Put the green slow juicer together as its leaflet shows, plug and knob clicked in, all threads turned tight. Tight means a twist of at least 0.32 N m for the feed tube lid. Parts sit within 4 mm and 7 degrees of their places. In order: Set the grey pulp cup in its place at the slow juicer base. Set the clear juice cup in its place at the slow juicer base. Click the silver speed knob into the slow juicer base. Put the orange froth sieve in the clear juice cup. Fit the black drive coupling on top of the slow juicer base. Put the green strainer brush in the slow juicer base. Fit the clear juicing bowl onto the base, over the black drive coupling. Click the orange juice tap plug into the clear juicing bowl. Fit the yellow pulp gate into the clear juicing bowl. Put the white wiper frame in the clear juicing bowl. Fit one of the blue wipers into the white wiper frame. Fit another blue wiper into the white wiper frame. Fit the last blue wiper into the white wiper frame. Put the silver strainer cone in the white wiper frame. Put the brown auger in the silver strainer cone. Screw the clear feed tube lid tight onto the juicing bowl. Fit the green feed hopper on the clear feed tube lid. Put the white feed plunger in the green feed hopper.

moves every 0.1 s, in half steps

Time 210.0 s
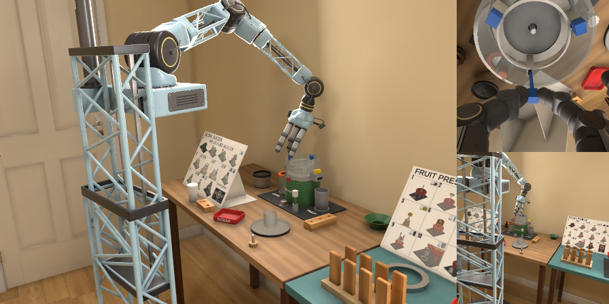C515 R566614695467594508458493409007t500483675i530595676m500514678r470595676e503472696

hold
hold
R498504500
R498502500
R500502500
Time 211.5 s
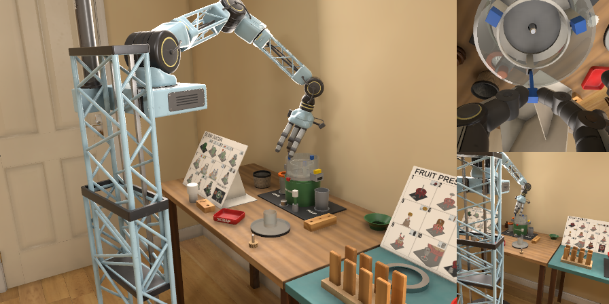C515 R566613696467594508458493409007t500483675i530595676m500514678r470595676e503472696

R500500502
R502500500
hold
R504498499
hold
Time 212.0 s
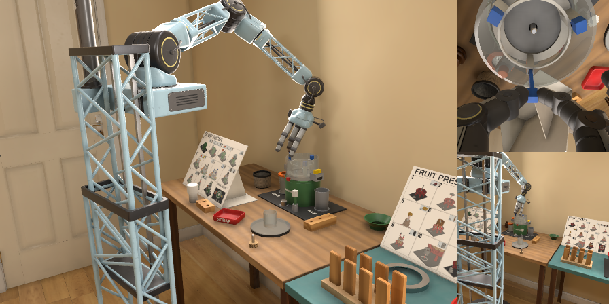C515 R566613696467594508458492409008t500483675i530595676m500514678r470595676e503472696

R504502499
R502506498
R500506500
R500506500
R500506500
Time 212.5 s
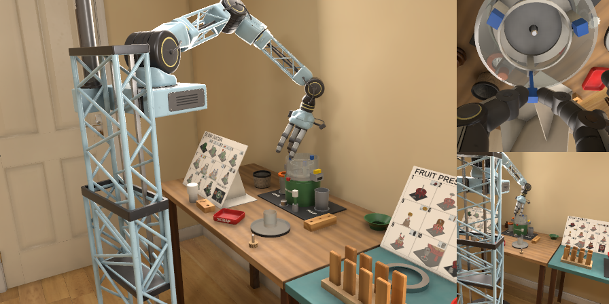C515 R566614696466594508458492409008t500483675i530595676m500514678r470595676e503473696

R500506498
R500506500
R500506500500500502500
R500508500
R502508500
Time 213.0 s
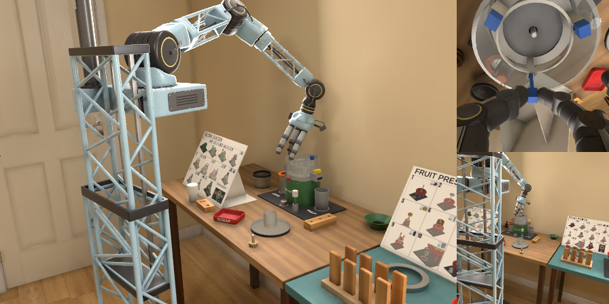C515 R566616696466594507458492409008t500483675i530595676m500514678r470595676e504474696

R500508500
R500508500498500500500
R498508500
R500508500500500502500
R500508498
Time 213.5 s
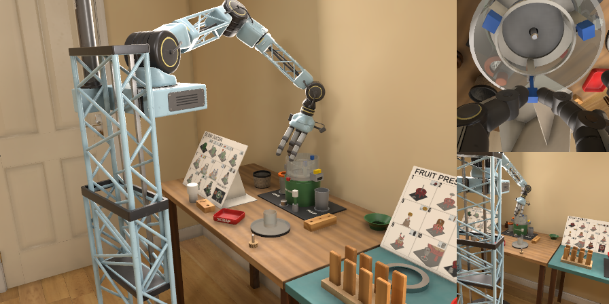C515 R566618696465593507458491409008t500483675i530595676m500514678r470595676e505476696

R500508498500500502500
R498508500
R498508502
R500508500
R502508500
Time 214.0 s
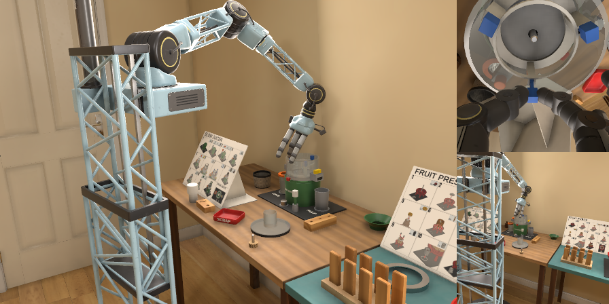C515 R566620695464593506459490409008t500483675i530595676m500514678r470595676e506478696

R500508500
R500508500498500500500
R500506500498500502500
R500506500
R498508498
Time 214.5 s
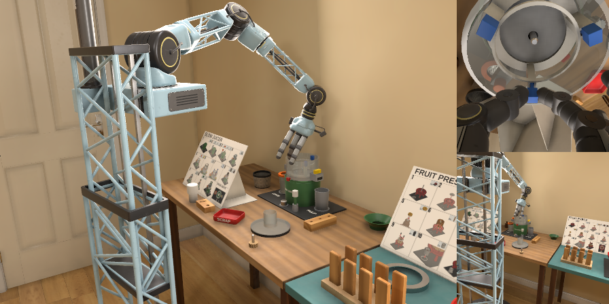C515 R566622696464593505459489410008t500483675i530595676m500514678r470595676e506480696

R498510498
R500508500
R500508500
R500508500
R500508500
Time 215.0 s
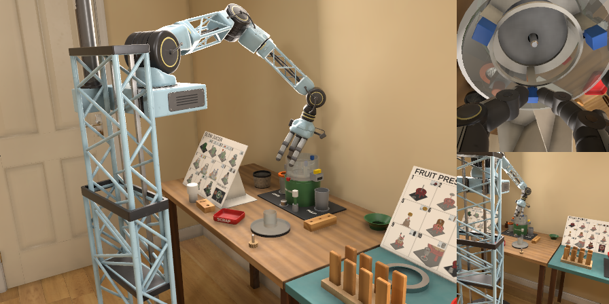C515 R566624695464593505459489410008t500483675i530595676m500514678r470595676e507481696

R500508500
R500510500
hold
R500510500498500502500
R498508500
hold
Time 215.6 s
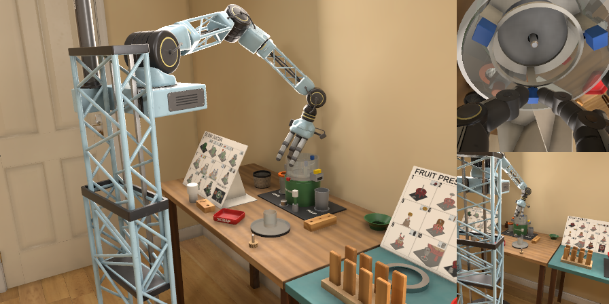C515 R566624696463593505459488410007t500484675i530595676m500514678r470595676e507482696

R498506500
R500500500
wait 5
R500500500
hold
hold
Rt500509496m500485494
Rt500501500m500499500
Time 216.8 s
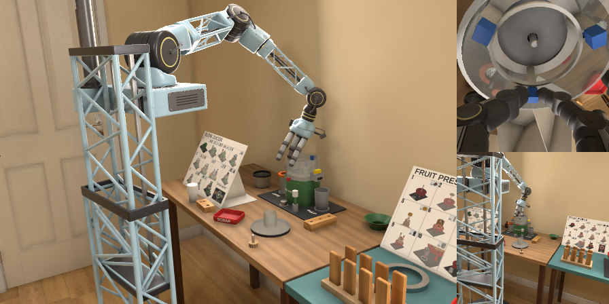C515 R566624695463593505459488410008t500483675i530595676m500514678r470595676e507481696

Rt500499500m500501500
hold
Rt500499500
Rt500498500i500502499m500500499r500502499
Rt500494500m500504499
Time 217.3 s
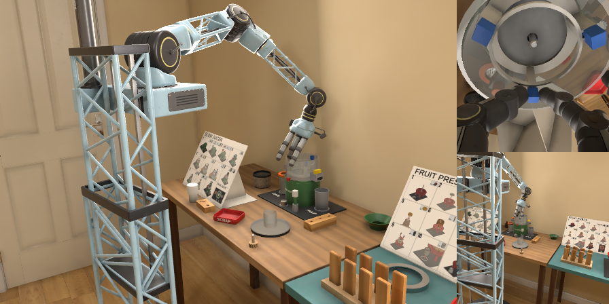C515 R566624695463593505459488410012t500482675i530596675m500517678r470596676e507481696

Rt500494500
Rt500493500
Rm500501500
Rt500494501
hold
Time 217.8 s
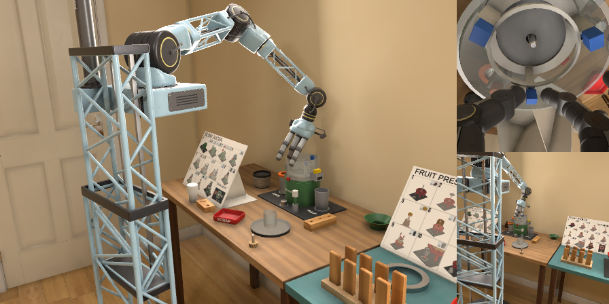C515 R566624695463593505459488410020t500478675i530597675m500521678r470597675e507481696

R502496502
R502490502
R506478499
R507466497
R509460496
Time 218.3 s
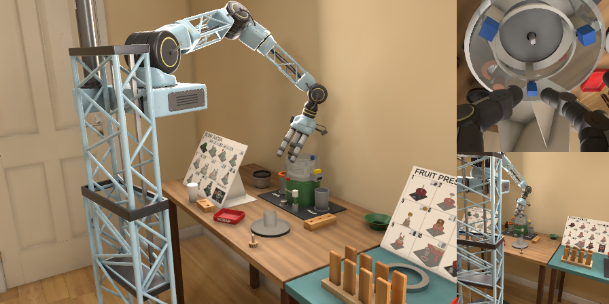C515 R567619695463593505459488410023t500474675i530597675m500521678r470597675e507479696

R509462496t500502500i500511494r500512494
R509472496i500515491r500517490
Ri500521487r500516490
Rr500516489
Rr500512491
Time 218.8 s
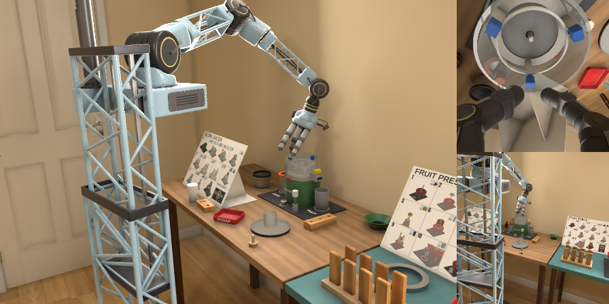C515 R569615694463593505459488410021t500476675i530617662m500521678r470618663e507475695

Ri500506495r500509493
Rt500487500i500493505m500507500r500497502
Rt500487501i500489508m500510502r500492506
Rt500487501i500489508m500512503r500491507
Rt500490500i500489507m500512502
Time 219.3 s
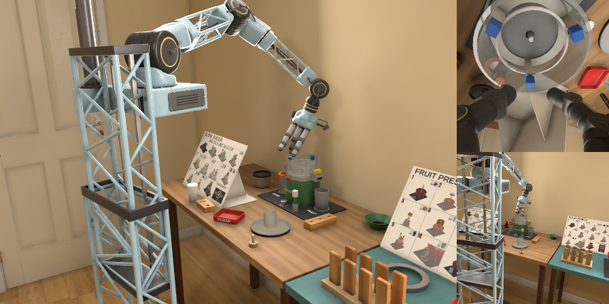C515 R569615694463593505459488410043t500465676i530610668m500531680r470610669e507475695

Ri500489507m500512502
Ri500489506m500511501r500499500
Ri500488506m500511501r500499501
Ri500491504m500510500
Ri500492503m500509499r500504497
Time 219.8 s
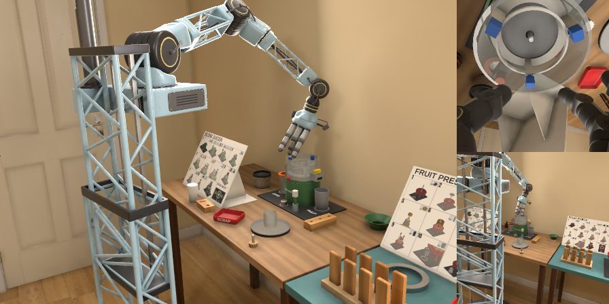C515 R569615694463593505459488410064t500460676i530594676m500546681r470606672e507475695

Ri500493502m500508499r500504498
Rm500508499
Rm500509499
Rm500509499r500496502
Rm500508498r500493504
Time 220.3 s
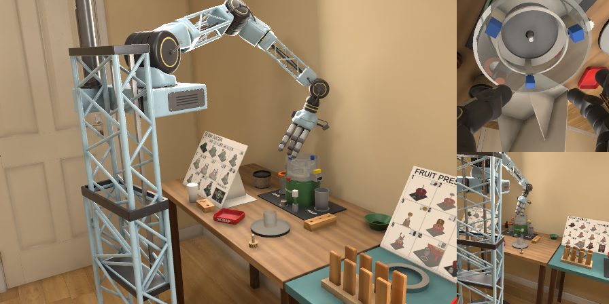C515 R569615694463593505459488410075t500460676i530588678m500558680r470607671e507475695

R497492508m500507498r500490505
R490478521500498498500m500505499r500491504
R479474549499492494500r500492503e455484522
R463482581500486490500r500492503e432490536
R450500607498482487500r500492503e419502544
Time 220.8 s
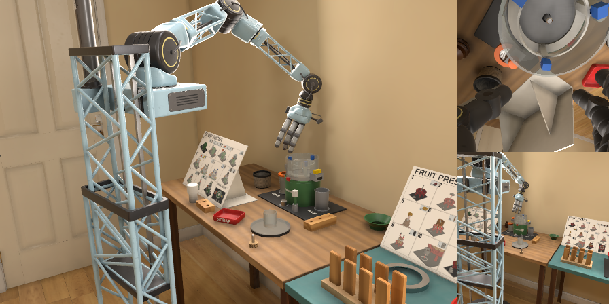C515 R564611706467594503464490407081t500460675i530588678m500564678r470593677e499472698

R446512620499478484500r500494502e412508545
R445526620499474482500e410520545
R446540618502470480500t500501500e413532543
R447554614502472480500
R447564610504472480500
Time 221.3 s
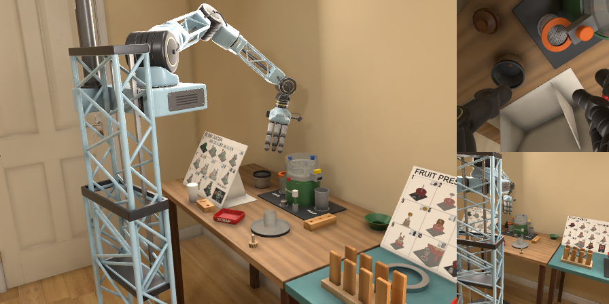C515 R551620735482598496485494401081t500460676i530588678m500564678r470588678e479479709

R450568607506474481500
R450572605508474481500e440560526
R452572605507478483500e443568522
R453570603507480485500e448574519
R458566594506484487500
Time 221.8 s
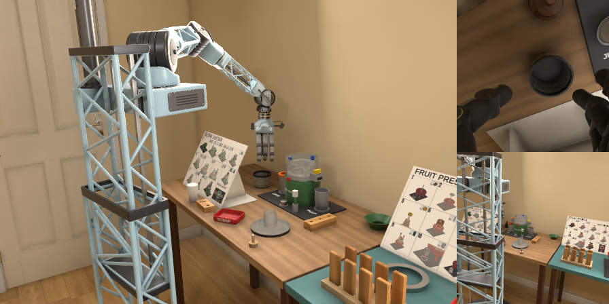C515 R539637761497600498505498400081t500461675i530588678m500564678r470588678e464495715

R466558577506488491500
R478550555503492494500
R491542527
R499530506502500498500
R502514498
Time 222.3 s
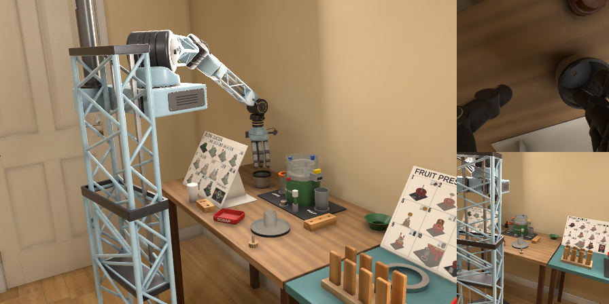C515 R535648771500600499510499400081t500461675i530588678m500564678r470588678e462508716

hold
hold
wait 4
R500500498
hold
hold
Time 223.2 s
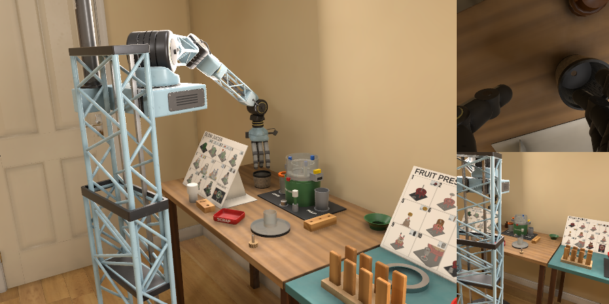C515 R535648771500600500509500400081t500461675i530588678m500564678r470588678e462508716

hold
R500512500t500501500
R500526498
R500538498
R500536500
R498532500
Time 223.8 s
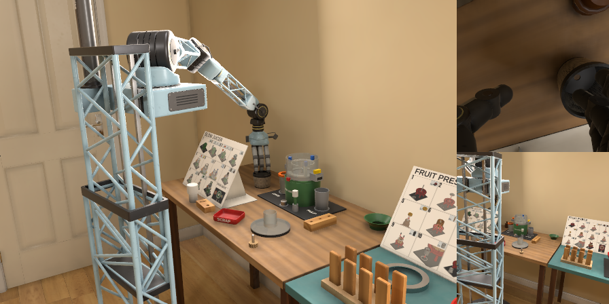C515 R535654771500600500509500400080t500461675i530588678m500564678r470588678e463513716

R498526500
hold
hold
hold
hold
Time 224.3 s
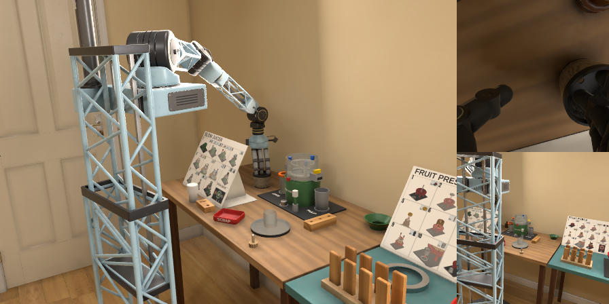C515 R535657771500600500509500400080t500461676i530588678m500564678r470588678e464515715

hold
Ri500505499m500486500r500507498
hold
Ri500505499m500486500r500507497
Ri500505498m500487499
Rm500486499r500503498
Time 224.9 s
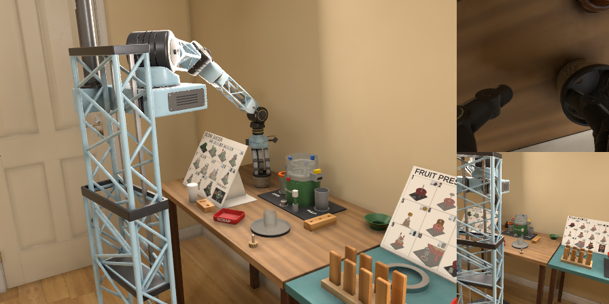C515 R535657771500600500509500400066t500461676i530593677m500550678r470595676e464515715

R500500500i500507497m500486499r500505498
Ri500509496m500486499
Ri500510495
Ri500513493r500508496
Ri500514493r500510495
hold
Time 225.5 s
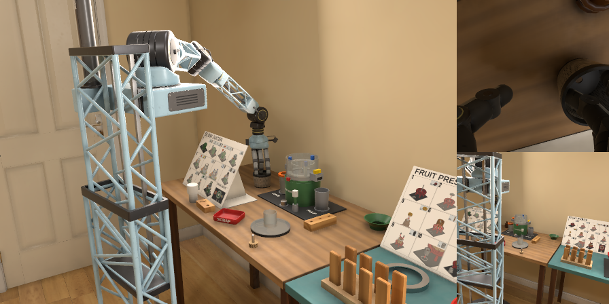C515 R535657771500600500509500400066t500461676i530595676m500551678r470595676e464515715

hold
hold
R503478496
R506452491e491458504
R519420473
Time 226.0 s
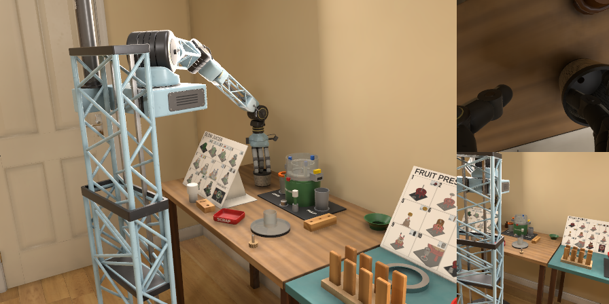C515 R535654770500600500509500400068t500461676i530596676m500552679r470597676e464511716

R533402451e496410501
R546388435e505398497
R549386430e510394490
R550382428e517394485
R550384426498500502500e514400480
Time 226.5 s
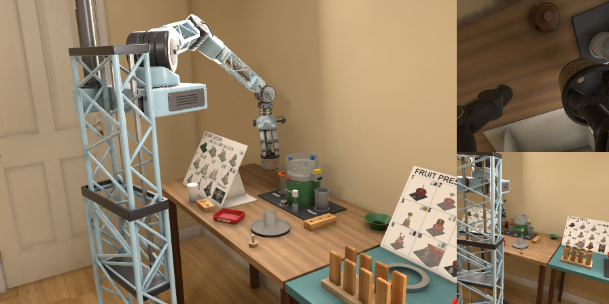C515 R545628755501600501509501400068t500461676i530596676m500552679r470597676e465486714

R552382424e514408478
R553386424498502502500e515412474
R557392421e520418471
R561406413e528430471
R569440399e544452471
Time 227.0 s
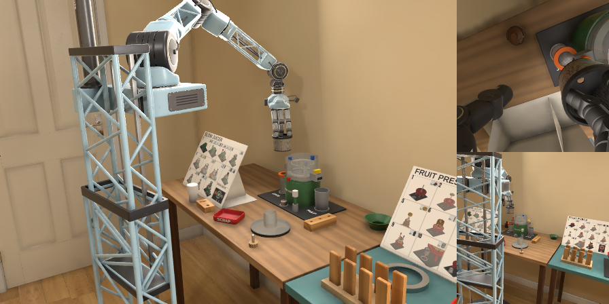C515 R558601736500600501509501400068t500461676i530596676m500552679r470597676e469463707

R577480388e562476473
R580520387498502500500e575502477
R572544397e577516480
R543566433e560538493
R518580471e538552503
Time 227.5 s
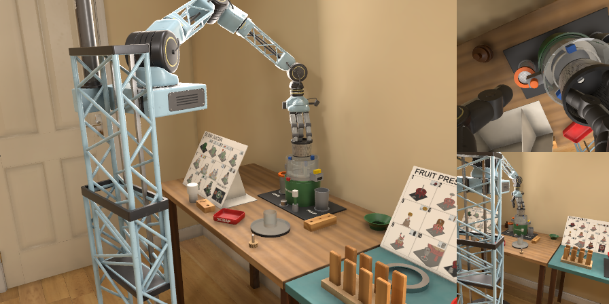C515 R575605711500600501508501400068t500461676i530596676m500552679r470597675e486463702

R500572498e519550510
R498552502
R500522500
hold
hold
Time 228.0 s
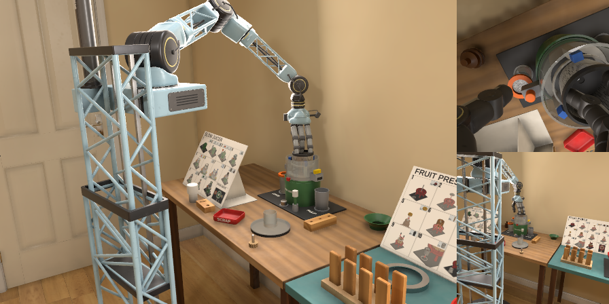C515 R576617710500600500508500400068t500461676i530596676m500552679r470597676e490471703

hold
hold
hold
R498502500502500500500
R496504501504500503500
R498508500
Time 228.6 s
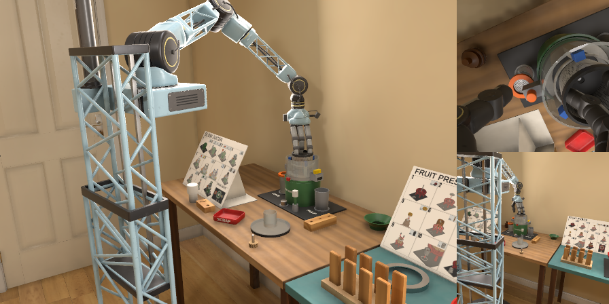C515 R575617711500600502508502400068t500461676i530596676m500552679r470597676e490470702

R500510498502500500500
R500512500
R498510500
R498510500
R500512500
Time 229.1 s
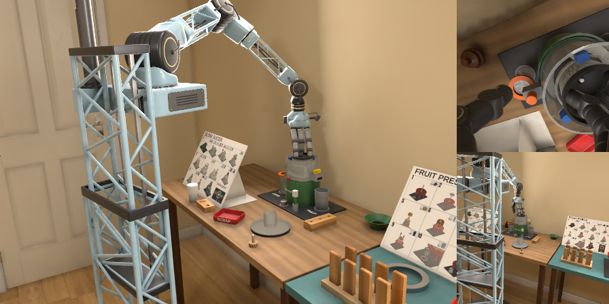C515 R575620711499600503508503400068t500461676i530596676m500552679r470597676e492471702

R500512500
R500512500
R500512500
R500512500
hold
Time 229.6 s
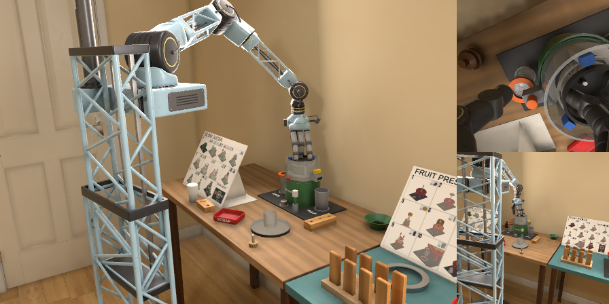C515 R575623711499600503508503400068t500461676i530596676m500552679r470597675e493474702

R500498500t500498500i500500499r500500499
R500498500
Ri500502499m500485499
Ri500504498m500489499r500504499
Ri500505498m500491499
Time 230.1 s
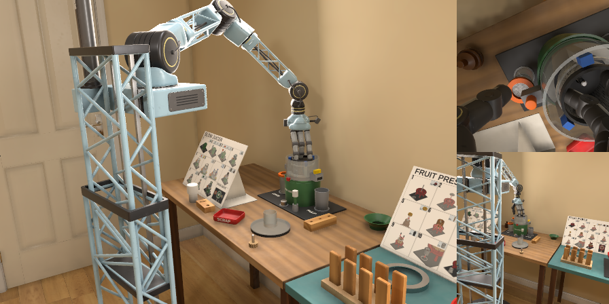C515 R575623711499600502508502400067t500460675i530594677m500550679r470594676e492474702

Rm500492499
Rt500505500i500501500m500508500r500501500
Rt500508500i500494502m500514499r500497501
Ri500493502m500514499
R500500498m500512499
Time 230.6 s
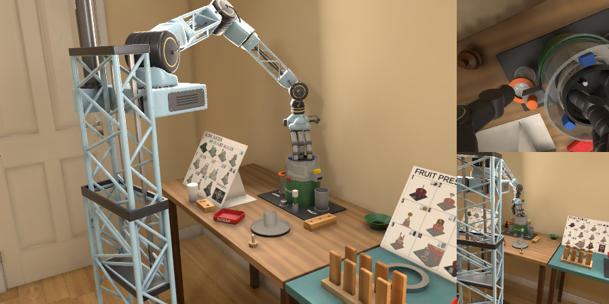C515 R575623711499600503508503400073t500465676i530591678m500561678r470593677e492474702

Rt500502500i500497501m500503500
Rm500499500
Rt500500501m500497500
Rt500501500m500497500
Rt500502499
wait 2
R500490500
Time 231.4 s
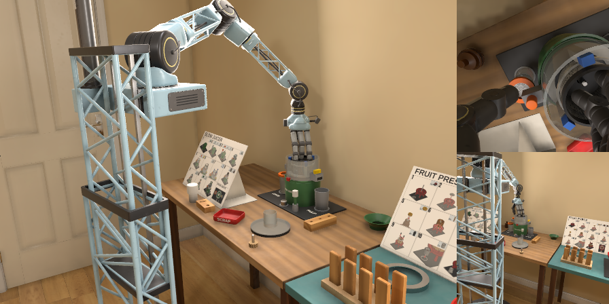C515 R575623711499600503508503400070t500469675i530588679m500563678r470592677e493474702

R500478498
R500464498
R498460498
R500470502
hold
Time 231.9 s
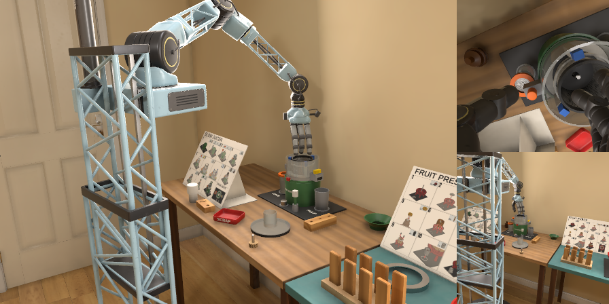C515 R575615711500600503508503400070t500470675i530588679m500563678r470592677e491468701

hold
hold
hold
R497488516498496498500t500499501i500537478m500496500r500533479
R495476538499492494500m500493500
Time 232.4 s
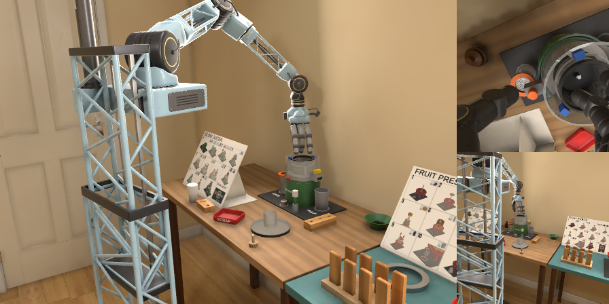C515 R575614713500600502509502400069t500469675i530605671m500561678r470607670e490468702

R489470573499482482500m500490500
R484476599499470471500m500489500e417500532
R479490624501458462500m500488500e402510537
R479508628504454456500m500488500
R482546611505462460500m500488500
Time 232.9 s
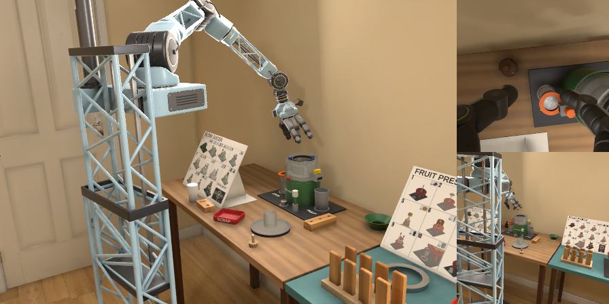C515 R571612739526596507538497408054t500468676i530624657m500545678r470625657e472468708

R487584583507472471500m500488500
R491616559506482481500m500488500
R496622546504488487500t500501500m500499500
R494610533504492491500t500507498i500497503m500492498r500497503
R495590526505494495500t500500501i500501500m500499500r500499500e526566503
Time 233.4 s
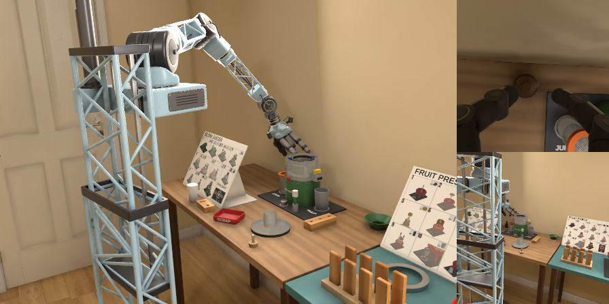C515 R570637753537592514549493413040t500471675i530624658m500533677r470624657e472487713

R498568512t500499500m500496500
R499548504502498498500t500499501i500501499m500500501
R500524500t500508498i500497502m500487497r500501499
Rt500499500i500501499m500499500r500505495
Rt500499500i500502498m500498500
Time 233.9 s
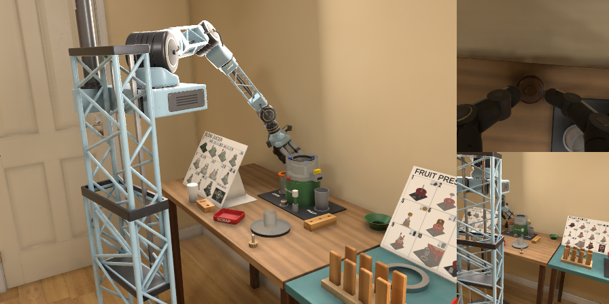C515 R569646754538591516550494414031t500472675i530620661m500527677r470619662e475495713

Rt500495501i500503497m500504502r500505496
Ri500505496
R502508500t500501501i500504497m500498501r500505495
R502522500500502500500t500503499m500496499
R502536500t500511497i500499500m500484495r500500499
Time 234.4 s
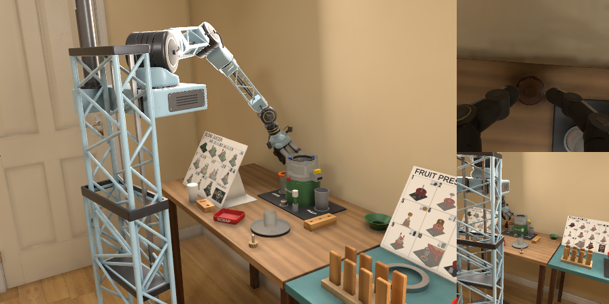C515 R570648754538591515550494413033t500471676i530624658m500527678r470620661e475496713

R500544500t500501500i500501499m500498500r500504496
R502540500t500507498i500498502m500490497r500503497
R502534498t500497501i500502498m500506502r500509492
R500522500t500497501i500501499
R500510500m500507502r500505496
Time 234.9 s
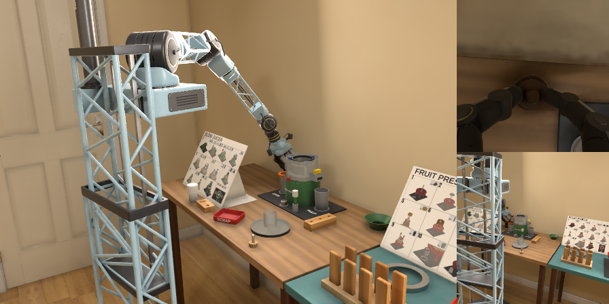C515 R570657754538591515550494413027t500473675i530624658m500524677r470624658e477505713

Rr500502498
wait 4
R498500500
hold
hold
hold
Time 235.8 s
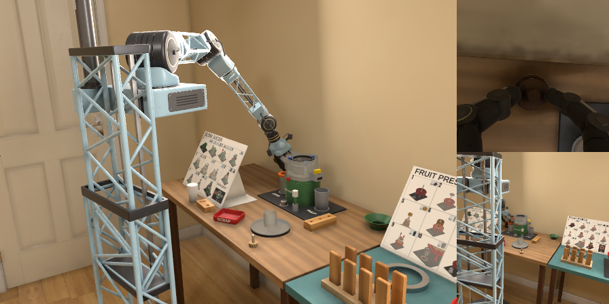C515 R570657754538591515550494413031t500472676i530624657m500526678r470625657e477505713

Rt500501500m500499500
Rt500504500m500496500
hold
Rt500504500m500496500
Rt500504500m500496500
Rt500504500m500496500
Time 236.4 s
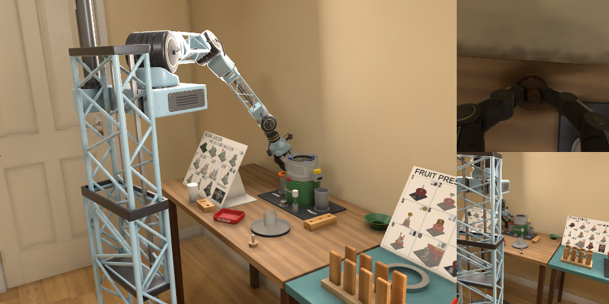C515 R570657754538591515550494413021t500477676i530624657m500521678r470625657e477505713

Rt500504500m500496500
Rt500504500m500496500
Rt500504500m500496500
Rt500499500m500499500
Rt500508497i500497503m500487495r500497503
Rt500516493i500493506m500474488r500493506
Rt500523489m500466482
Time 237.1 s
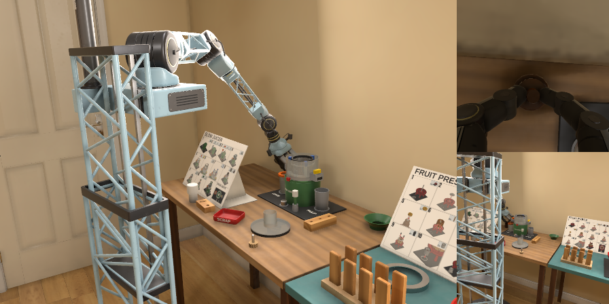C515 R570657754538591515550494413013t500480675i530622659m500517678r470623659e477505713

Ri500492506r500492506
Rt500521491i500492506m500470485r500492506
Rt500515494i500492506m500478490r500492506
Rt500510497i500492505m500485494r500492505
Ri500492505r500492505
